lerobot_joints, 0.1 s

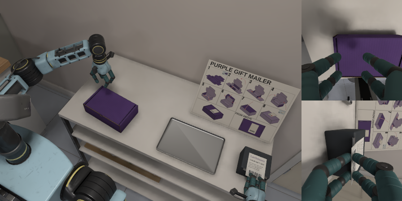R joints 165 119 -146 53 125 -51 -79, 450 -720 80, 93 3 -36, 36 2 93, 0, tips 19 -7 132, 19 8 132, -19 8 132, -19 -8 131. L joints 89 15 -73 66 82 -105 133, 554 69 177, 0 0 -100, -12 -99 0, 36, tips 19 26 131, 19 -26 131, -19 -26 131, -19 26 131. Torso joints 636. Base. Camera -44 -445 1029, 56 24 -80, 44 -90 3
{"right_j1.pos": 164.6, "right_j2.pos": 119.5, "right_j3.pos": -145.6, "right_j4.pos": 52.8, "right_j5.pos": 124.6, "right_j6.pos": -51.5, "right_j7.pos": -79.4, "right_grip.pos": 0, "right_thumb_x.pos": 18.8, "right_thumb_y.pos": -6.9, "right_thumb_z.pos": 131.7, "right_index_x.pos": 18.6, "right_index_y.pos": 8.1, "right_index_z.pos": 131.8, "right_middle_x.pos": -18.6, "right_middle_y.pos": 7.7, "right_middle_z.pos": 131.8, "right_ring_x.pos": -18.6, "right_ring_y.pos": -7.7, "right_ring_z.pos": 131.5, "left_j1.pos": 88.6, "left_j2.pos": 14.7, "left_j3.pos": -73.3, "left_j4.pos": 66.2, "left_j5.pos": 82.0, "left_j6.pos": -104.5, "left_j7.pos": 133.1, "left_grip.pos": 32, "left_thumb_x.pos": 19.0, "left_thumb_y.pos": 26.2, "left_thumb_z.pos": 131.1, "left_index_x.pos": 18.6, "left_index_y.pos": -25.6, "left_index_z.pos": 130.7, "left_middle_x.pos": -18.6, "left_middle_y.pos": -25.8, "left_middle_z.pos": 131.1, "left_ring_x.pos": -18.6, "left_ring_y.pos": 25.9, "left_ring_z.pos": 131.3, "t1.pos": 636.5, "forward.pos": 0.0, "left.pos": 0.0, "turn_left.pos": 0.0}

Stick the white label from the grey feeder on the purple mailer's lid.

{"right_j1.pos": 155.7, "right_j2.pos": 117.2, "right_j3.pos": -137.4, "right_j4.pos": 59.0, "right_j5.pos": 123.1, "right_j6.pos": -51.7, "right_j7.pos": -72.0, "right_grip.pos": 0, "right_thumb_x.pos": 18.8, "right_thumb_y.pos": -2.9, "right_thumb_z.pos": 128.8, "right_index_x.pos": 18.6, "right_index_y.pos": 1.5, "right_index_z.pos": 127.8, "right_middle_x.pos": -18.6, "right_middle_y.pos": 1.0, "right_middle_z.pos": 127.9, "right_ring_x.pos": -18.6, "right_ring_y.pos": -1.7, "right_ring_z.pos": 128.5, "left_j1.pos": 88.6, "left_j2.pos": 15.0, "left_j3.pos": -73.2, "left_j4.pos": 66.9, "left_j5.pos": 82.0, "left_j6.pos": -104.6, "left_j7.pos": 133.4, "left_grip.pos": 32, "left_thumb_x.pos": 19.0, "left_thumb_y.pos": 26.3, "left_thumb_z.pos": 131.0, "left_index_x.pos": 18.6, "left_index_y.pos": -26.0, "left_index_z.pos": 130.8, "left_middle_x.pos": -18.6, "left_middle_y.pos": -26.0, "left_middle_z.pos": 131.1, "left_ring_x.pos": -18.6, "left_ring_y.pos": 26.5, "left_ring_z.pos": 131.2, "t1.pos": 636.5, "forward.pos": 0.1, "left.pos": 0.0, "turn_left.pos": 0.0}
